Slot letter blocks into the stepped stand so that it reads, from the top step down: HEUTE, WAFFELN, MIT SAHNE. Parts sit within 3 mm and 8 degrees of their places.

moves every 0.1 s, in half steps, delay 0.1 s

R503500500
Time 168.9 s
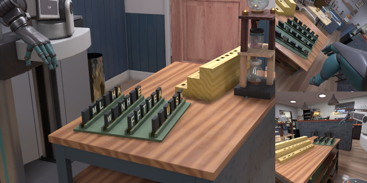C519 R411599634500600501590500456093t515490622i521603619m504605623r487605619l472601598e388553667

R503494500
R503480500e500480500
R502464501e499464502
R502452501e500454500
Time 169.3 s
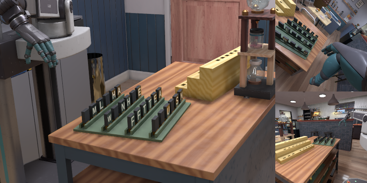C519 R411595634500600501590500456093t515490622i521603619m504605623r487605619l472601598e388549667

R503450500e500452500
R503458500e500458500
R503468500e500466500
R503482500
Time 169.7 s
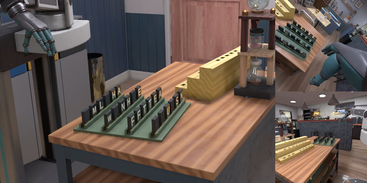C519 R411586634500600501590500456093t515490622i521603619m504605623r487605619l472601598e388540667

hold
R502500501
hold
hold
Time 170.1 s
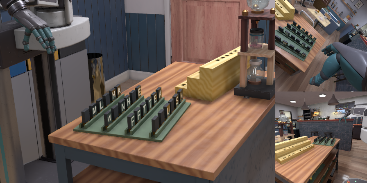C519 R411585634500600501590500456093t515490622i521603619m504605623r487605619l472602598e388539668

hold
Rm500498500
Ri498500500m500480500r500490503l500497501
Ri496500500m500457492r500466500l501481506
Ri495500499m502441473r502439482l505453501
Rm502455468r503440460l509439479
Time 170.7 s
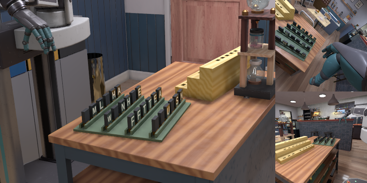C519 R411585634500600501590500456078t515490622i518603619m504562615r486569620l473580605e388539667

Rm502477477r505465464l509453470
Rm501493490r503488479l506478475
Rm500496493r500497494
Rt500501500i500499500r500498493l502498493
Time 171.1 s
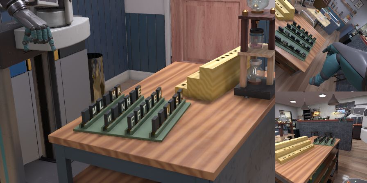C519 R411585634500600501590500456066t515490622i516603619m506538591r491533584l481533576e388539668

R504500501500502500500t500504500i500496501
R509500501500504500500t500508500i499494502
R523502506500512500500t500510500i499492502
R539504510500522503500t500511500i500493502
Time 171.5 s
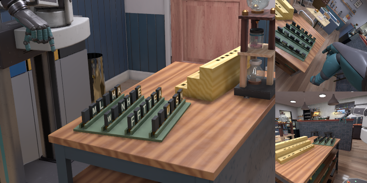C519 R413585635500600501588500452054t515498622i515597620m506536587r491532579l482532571e390539669

R561508518500534503500t500511500i500493502
R580512524502546501500t500511500i500493502
R593518528503554502500t500510500i500491501
R600524528503558502500t500507500i500490501
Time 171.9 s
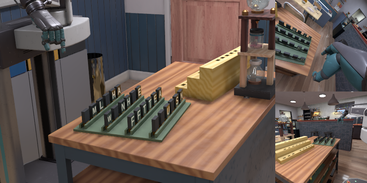C519 R428588639499600503569503427036t515511622i515588622m506536587r491532579l482532571e406541680

R603532528502560501500t500505500i500489501
R603536528502560501500t500504500i500489500
R604542529503562500500t500504500i500489500
R603546528503562500500t500505500
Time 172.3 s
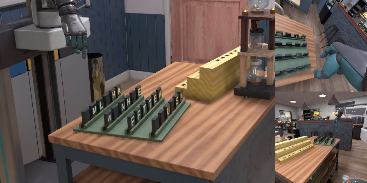C519 R450596646499600505530506405023t515517622i516574623m506536587r491532579l482532571e431547692

R601550529504562501500t500506500i500495500
R603554528506562499500t500507500i499496500
R601554527504560498500t500507500
R601552527504560498500t500504500
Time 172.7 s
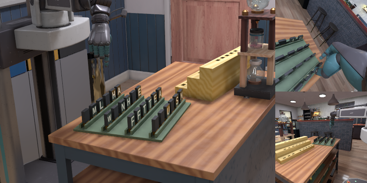C519 R471607652502600508486508401013t515524622i515568623m506536587r491532579l482532571e457556697

R601550529504562498500t500502499i500496500
R600548528504562498500t500502500i500499500
R600544528504560498500
R600540528504560498500i500502500
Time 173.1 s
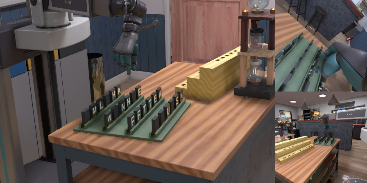C519 R493617659507599508444510418009t515527622i515566623m506536587r491532579l482532571e484564698

R600532528503562495500i500501500
R600526528503562495500
R600520528503560495500
R600514528503560495500
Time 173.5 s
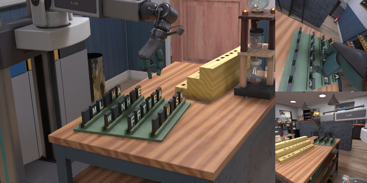C519 R514623665512599505414513450009t515528622i515567623m506536587r491532579l482532571e510568696

R600510528503560495500
R600506528503560495500
R597502526503558495500
R592500525502556494500
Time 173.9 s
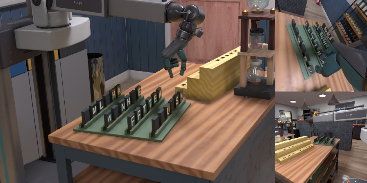C519 R535625672516599499402516492009t515528622i515567623m506536587r491532579l482532571e534569693

R576498521501548496500
R559498517501536496500
R536498508501524496500
R518498503502512497500
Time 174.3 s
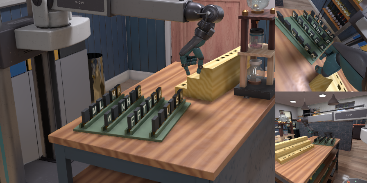C519 R548625676517598494404518519009t515528622i515567623m506536587r491532579l482532571e546569691

R507498500
hold
hold
hold
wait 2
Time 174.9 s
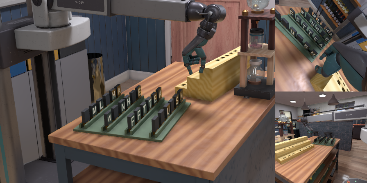C519 R549625676518598495404518521009t515528622i515567623m506536587r491532579l482532571e547569690

R500500497
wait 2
R497500498500498500500
R492500494500492500500
R479502488500480500500
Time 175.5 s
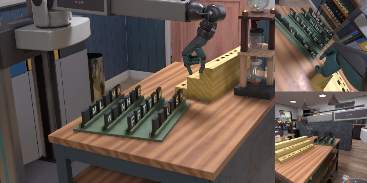C519 R549625676518598495404518520009t515528622i515567623m506536587r491532579l482532571e546569690

R465504483500464503500
R448506473500444503500
R434508466498426503500
R423510461498416503500
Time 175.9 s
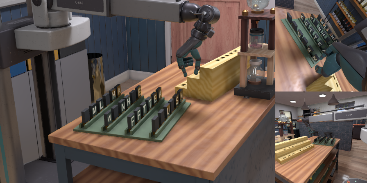C519 R540626671517598501402517488009t515528622i515567623m506536587r491532579l482532571e535570692

R418512460498412503500
R417516459497410505500
R417518459497408505500
R418518460495408504500
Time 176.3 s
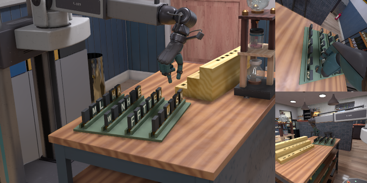C519 R523629663511599510429515431009t515528622i515567623m506536587r491532579l482532571e511573695

R420518461494410501500
R417518462494408501500
R415516460494408501500
R415512460493408500500
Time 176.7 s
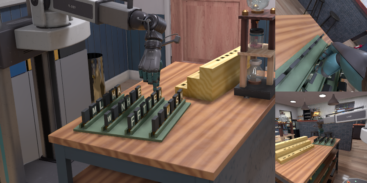C519 R505633655502599512488512401009t515528622i515567623m506536587r491532579l482532571e483576694

R418512460494408498500
R418508460497410498500
R417506459497410498500
R420502461495412497500
